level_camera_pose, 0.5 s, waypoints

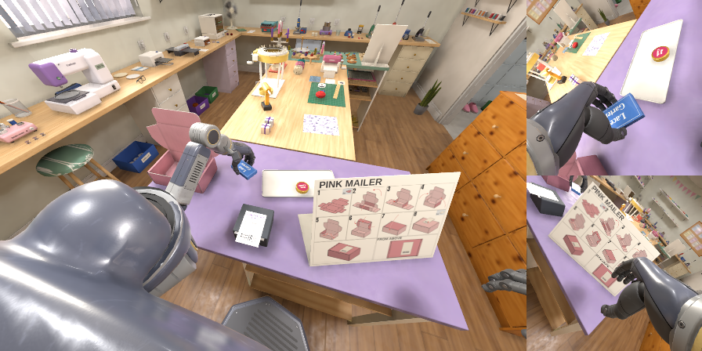R 472 418 32, -4 98 17, -27 -18 95, 60, tips 15 9 125, 21 84 126, 4 84 125, -13 85 121, -28 87 109. L -78 507 499, 0 100 1, -70 1 -71, 50, tips 15 -13 124, 21 -77 125, 4 -78 125, -13 -78 122, -28 -74 109. Base. Head 32 48. Camera 1430, 0 74 67, 100 0 0
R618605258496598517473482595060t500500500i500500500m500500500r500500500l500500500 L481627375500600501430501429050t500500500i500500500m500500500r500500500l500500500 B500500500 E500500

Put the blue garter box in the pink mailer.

L431627384500600500456500410035t500487498i500506499m500503499r500502499 E499500
